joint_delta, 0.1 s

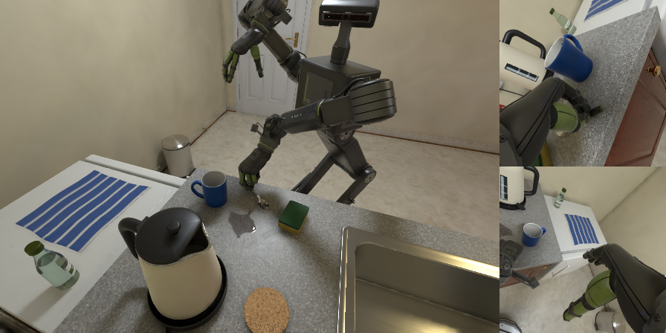R joints 134 16 -90 94 -83 92 -102, 426 9 329, 0 0 -100, 100 0 0, 96, tips 15 -12 123, 21 106 124, 4 106 125, -13 107 122, -28 104 102. L joints -63 145 48 118 54 -69 101, 494 198 19, 4 18 -98, -98 -17 -7, 0, tips 14 -43 123, 23 -54 125, 7 -55 124, -10 -43 57, -22 -41 52. Torso joints 402. Camera 738 718 559, -33 -71 -62, -91 42 0

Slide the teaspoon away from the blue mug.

R500500500501500500501500 L474518534483528435538500t501498499i500500500m500502500r500500500l500500500
